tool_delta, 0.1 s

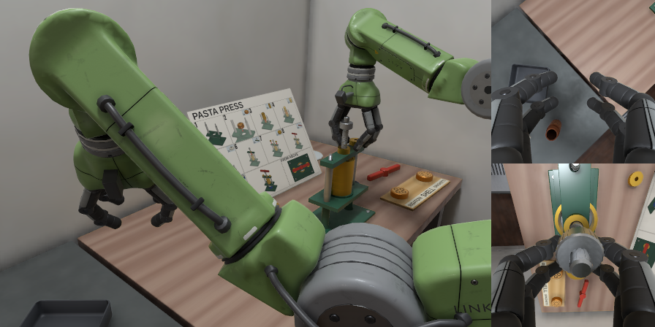R 256 321 895, 0 100 0, -75 0 67, 23, tips 19 -19 146, 18 20 146, -18 26 147, -18 -22 147. L -149 263 473, -4 86 51, 100 0 9, 38, tips 18 27 147, 18 -27 146, -18 -27 146, -18 27 146. Base. Camera 522, 0 39 92, 100 0 0

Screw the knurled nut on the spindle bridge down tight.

R478493500501500499505t500496500i500502500m500497499r500500499 L499501499500500500501i500500500m500500500r500500500 B500500500
